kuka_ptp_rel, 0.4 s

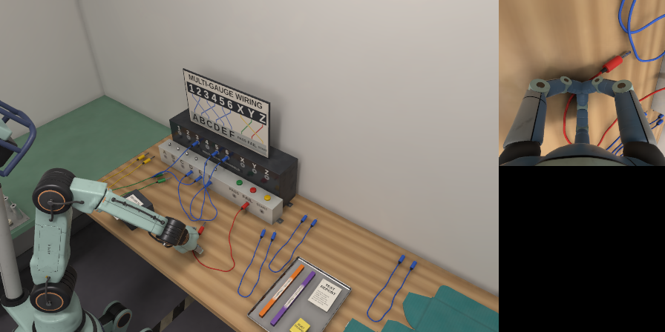R joints 43 0 119 52 49 -43, 415 -191 8, 46 21 -86, 77 -58 26, 0, tips 0 -6 133, 5 3 134, -7 5 133. Torso joints 19. Base. Camera -168 -976 1186, 58 50 -65, 64 -77 -3

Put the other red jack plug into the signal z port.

PTP_REL {A1 0.35, A2 -0.03, A3 -0.01, A4 0.08, A5 0.42, A6 -0.66}
GRIP(0.8)
SET_thumb({thumb_x 0.0, thumb_y -17.1, thumb_z 5.3})
SET_index({index_x 18.0, index_y 9.6, index_z 9.0})
SET_middle({middle_x -17.9, middle_y 9.9, middle_z 9.4})
